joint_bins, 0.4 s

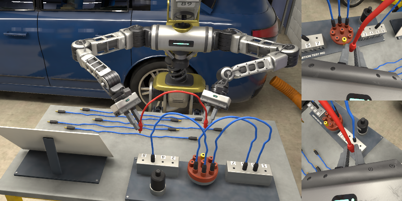R joints 91 53 -93 97 101 -45 -15, 550 -141 213, 40 57 -72, 82 -58 0, 15. L joints 99 54 -104 125 52 -53 61, 487 126 203, 63 -31 -71, -43 -90 1, 15. Torso joints 467. Base. Camera 1454 17 970, -81 -10 -57, -12 99 0

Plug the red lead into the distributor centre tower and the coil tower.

114 73 138 37 160 128 75 1 117 107 124 80 122 157 118 0 128 128 128 128
